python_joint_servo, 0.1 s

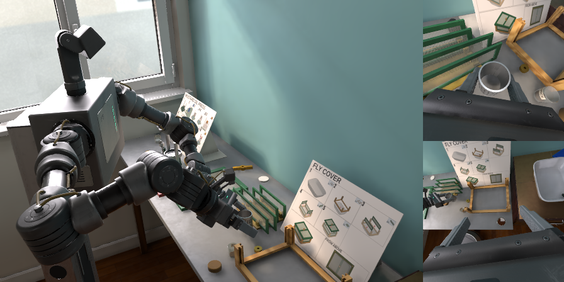R joints 89 80 -76 116 -60 4 -86, 525 -414 383, 55 38 -74, 57 -82 -1, 110. L joints 50 24 -99 95 10 -55 -104, 574 53 65, 74 -27 -62, -35 -94 0, 57. Torso joints 852. Base. Camera 498 -1289 1002, -2 91 -41, 100 -1 -7
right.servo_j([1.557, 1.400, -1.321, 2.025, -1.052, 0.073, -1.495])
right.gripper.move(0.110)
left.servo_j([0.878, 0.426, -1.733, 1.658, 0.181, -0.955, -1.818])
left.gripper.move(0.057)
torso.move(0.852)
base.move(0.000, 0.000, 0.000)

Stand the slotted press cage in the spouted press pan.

right.servo_j([1.558, 1.401, -1.320, 2.028, -1.053, 0.072, -1.493])
left.servo_j([0.903, 0.528, -1.683, 1.828, 0.122, -1.051, -1.791])
left.gripper.move(0.048)
